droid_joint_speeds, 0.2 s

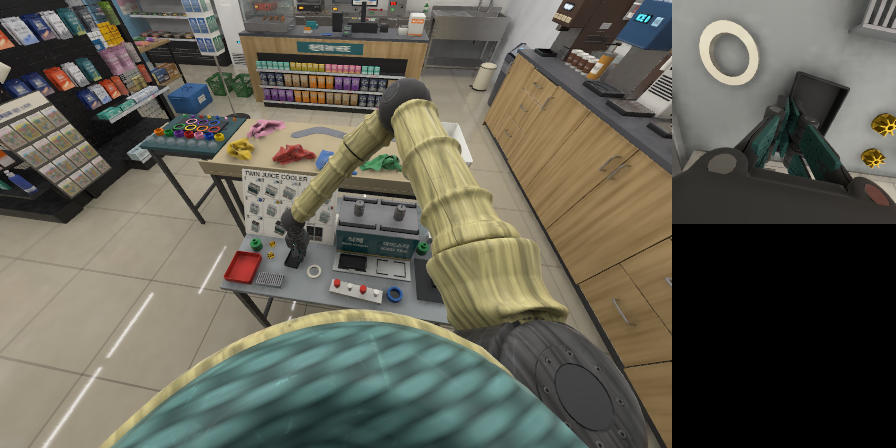R joints 101 18 37 104 -90 -40 -63, 651 -68 25, 0 0 -100, 59 81 0, 2. Torso joints 727. Base. Head -21 50. Camera 122 -27 852, 60 -23 -77, -35 -94 0

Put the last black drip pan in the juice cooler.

[0.03, 0.01, 0.00, 0.03, 0.01, -0.01, 0.03, 1.00, 0.001, 0.000, 0.000, 0.00, 0.00, 0.00]
